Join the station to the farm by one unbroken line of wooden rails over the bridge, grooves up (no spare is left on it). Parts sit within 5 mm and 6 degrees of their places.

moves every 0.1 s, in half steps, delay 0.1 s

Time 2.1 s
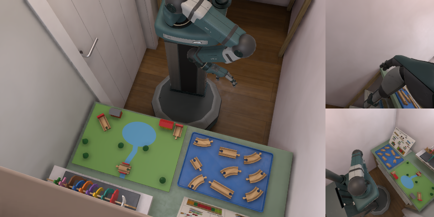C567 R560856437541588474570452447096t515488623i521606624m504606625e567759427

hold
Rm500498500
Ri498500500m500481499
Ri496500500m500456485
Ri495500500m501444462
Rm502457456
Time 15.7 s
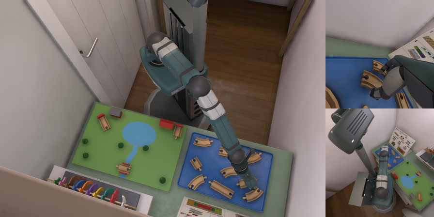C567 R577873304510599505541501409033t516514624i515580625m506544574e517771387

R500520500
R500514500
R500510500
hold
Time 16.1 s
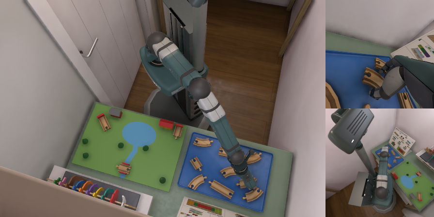C567 R577877304508600505543501410033t516514624i515580625m506544574e518774386

R499504502
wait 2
R499500502
R499498502
hold
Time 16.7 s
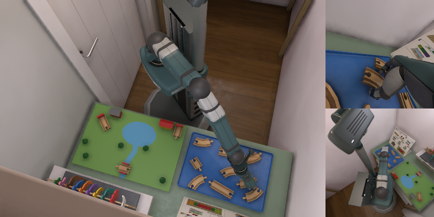C567 R577878304508600505543501410032t516514624i515580625m506544574e518774386

R500498500
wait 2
Rt500505500i500495500
hold
Ri500495500
Rt500504500i500495500
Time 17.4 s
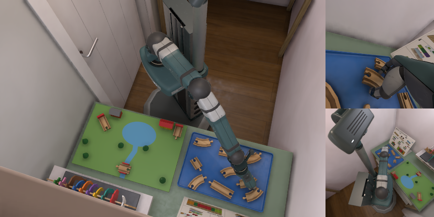C567 R577877304508600505543501410028t516517624i515576625m506544574e518774386

Ri500495500
Rt499500500i500499500
Rt499501500i500498500m500500498
Rt500503500i500497500m500500497
hold
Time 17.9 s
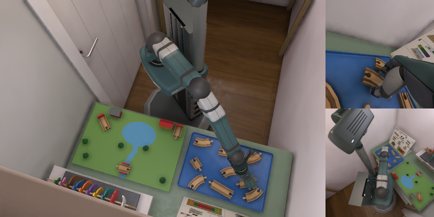C567 R577877304508600505543501410026t515518624i515574626m506544573e518774386

Rm500500498
Ri500497499
R500500500499498502500
R500500500496490505500
R501500502493482510500
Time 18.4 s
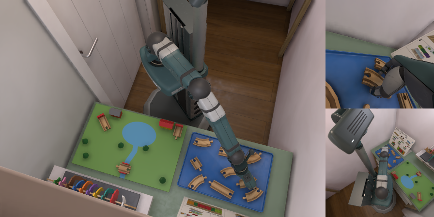C567 R577877304507600505544501410025t515519624i515574625m506544571e518774386

R503500503488468520500
R505500504482456526500
R505500505478452527500
R504500507476454525500
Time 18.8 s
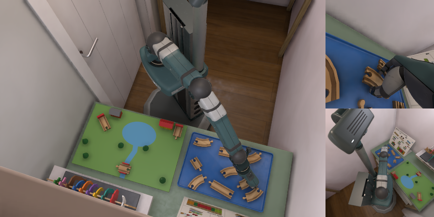C567 R577877304492599494566501425025t515519624i515574625m506544571e519775387

R502500507480462519500
R501500504484474512500
R501500502492488506500
R502500501498496501500
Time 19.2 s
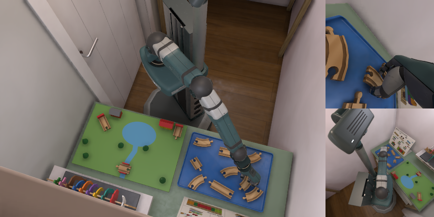C567 R577877305483596477582501443025t515519624i515574625m506544571e520773388

R500500500
hold
Rt500505499i501496499
Rt500510499i501492499m500500498
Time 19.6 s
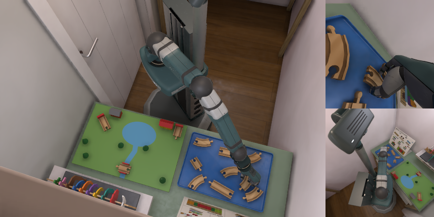C567 R577877305483596477583501444025t515519624i515574625m506544571e520773388

Rt501514498i502487498m500500497
Rm500500497
R500498500t501514497i502486497m500500497
R500490500i501486497m500500497
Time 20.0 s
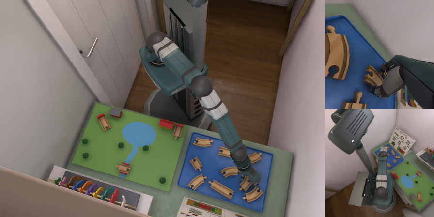C567 R577877304483596477583501444023t515520625i516573625m506544568e520773388

R498480501m500500497
R488466505
R474458509500502500500m500501498
R446462520500506500500
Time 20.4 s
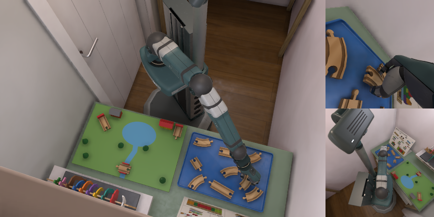C567 R576872305483596476582501443023t515520624i515573625m506544565e519769388

R417470529500510500500
R390482536502512501500
R370492540502516501500
R362498540502518501500
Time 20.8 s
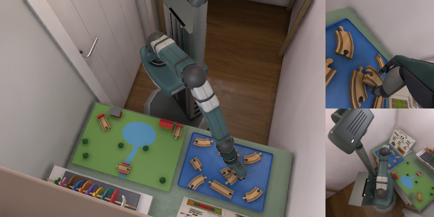C567 R560867310482596478579500438024t515520624i515573625m506545563e512753390

R359500535502520501500
R358502531500522500500
R359502527500522500500
R361500523502524501500
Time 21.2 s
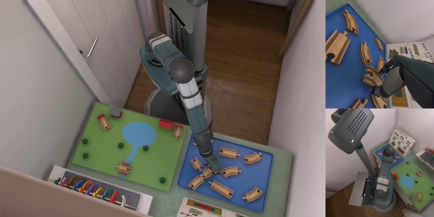C567 R527867319479596481567500426024t515520624i515573625m506545563e500741391

R359500521502526501500
R360500517502526501500
R362500511499526502500
R361500507499528502500
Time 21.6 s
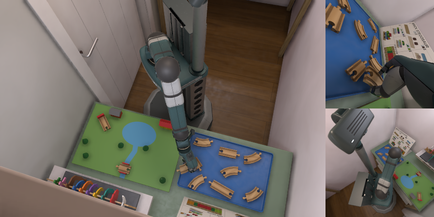C567 R499867324476596486552500415024t515521624i515573625m506545563e487736390

R362500505500528500500
R363500501502528501500
R364500497500528500500
R364500495500528500500
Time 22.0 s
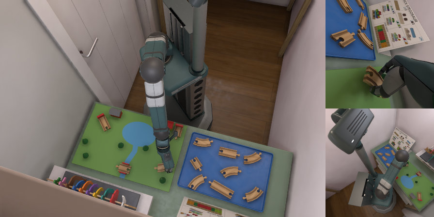C567 R474867324474596490536500407024t515521624i515573625m506545563e473734390

R367500492500526500500
R380500489500524500500
R397502490500520500500
R426510491499514502500
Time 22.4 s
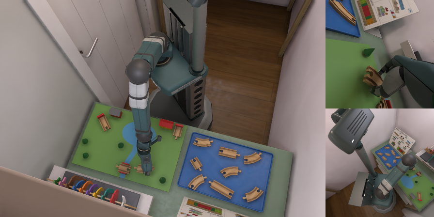C567 R445867322473596496515500401024t515521624i515573625m506545563e460736390

R452516495499508502500
R476516497
R490514499
R498510499
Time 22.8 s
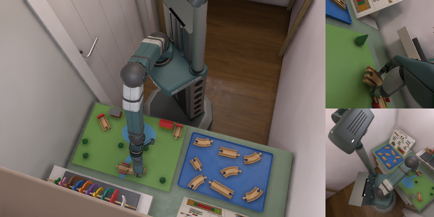C567 R436870321472596498510501400024t515521624i515573625m506545563e454739389

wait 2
R499498502
hold
R500500500
R500504500
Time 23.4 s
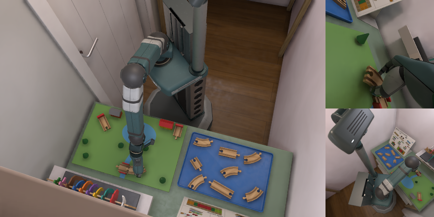C567 R436871321472596498510500400024t515521624i515573625m506545563e454740388

R502504501501502498500
R502504501
R500506500
R500508500
